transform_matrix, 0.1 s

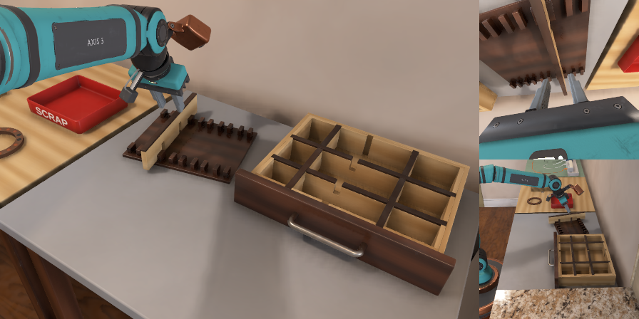R 716 86 101, 42 3 -91, -8 100 0, 36. Camera 18 -369 588, 73 29 -62, 40 -92 4
matrix: -0.905 -0.080 0.419 0.716 -0.073 0.997 0.032 0.086 -0.420 -0.001 -0.907 0.101; gripper: 0.036

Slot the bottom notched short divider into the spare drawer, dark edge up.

matrix: -0.905 -0.080 0.419 0.716 -0.073 0.997 0.032 0.085 -0.420 -0.002 -0.908 0.088
